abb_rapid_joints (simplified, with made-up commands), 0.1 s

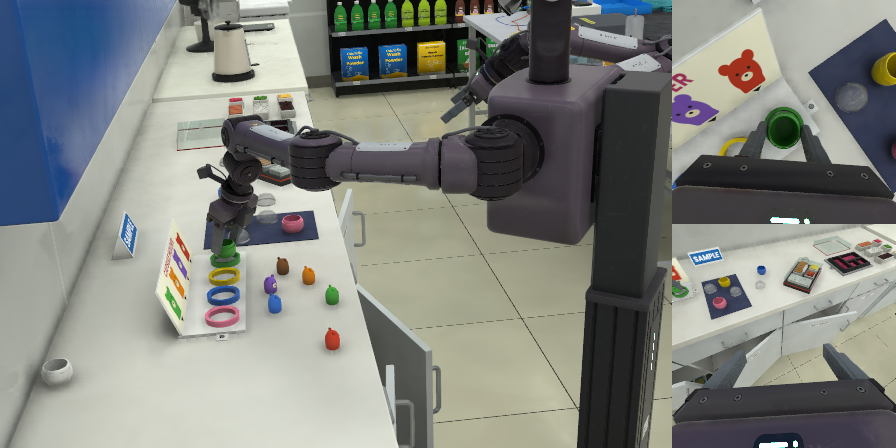R joints 83 122 -58 144 -55 6 -72, 404 -371 1108, 75 8 -66, 21 -97 11, 110. L joints 89 19 -93 51 -68 -8 -63, 712 160 913, 36 -2 -93, -6 -100 -1, 48. Torso joints 698. Base. Camera -407 1484 1664, 49 -78 -39, -86 -51 -6
T_ROB_R: MoveAbsJ [82.5,122.4,-57.6,143.8,-55.3,5.5,-72.4], v10, fine, tool0;
T_ROB_R: g_MoveTo 110.0;
T_ROB_L: MoveAbsJ [89.5,19.5,-93.3,50.8,-68.4,-8.2,-63.2], v10, fine, tool0;
T_ROB_L: g_MoveTo 48.0;
Set_torso [698.2];
Set_base [0.0,0.0,0.0];

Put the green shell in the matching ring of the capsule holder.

T_ROB_L: MoveAbsJ [88.5,19.1,-93.7,50.0,-67.1,-8.2,-63.8], v80, fine, tool0;
T_ROB_L: g_MoveTo 42.8;
Set_base [0.0,-0.1,0.0];
